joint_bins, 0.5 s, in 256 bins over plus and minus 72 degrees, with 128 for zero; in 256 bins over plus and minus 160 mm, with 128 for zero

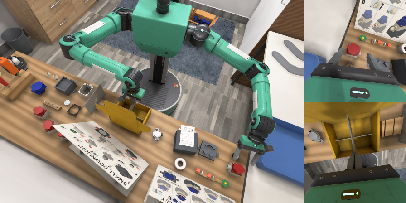R joints 100 21 -90 98 -83 93 86, 561 -22 147, 5 -2 -100, -16 -99 2, 2. L joints 65 71 -55 81 -103 59 5, 711 599 119, 65 -2 -76, -3 -100 0, 77. Torso joints 512. Base. Camera 965 153 964, -47 -8 -88, -26 97 5

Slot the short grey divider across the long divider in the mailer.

124 128 125 129 124 124 129 0 128 128 128 128 128 128 128 179 128 128 128 128
